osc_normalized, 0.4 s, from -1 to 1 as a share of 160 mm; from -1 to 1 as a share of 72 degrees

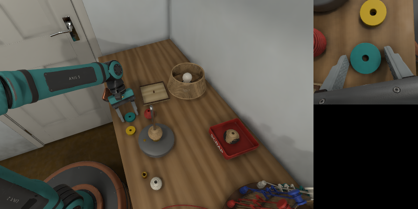R 396 304 817, 18 -43 -88, -92 -39 0, 63. Camera 518 -183 1441, 2 65 -76, 99 -12 -7

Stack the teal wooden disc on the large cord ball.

[-0.003, 0.001, 0.044, 0.000, 0.000, 0.000, 0.19]
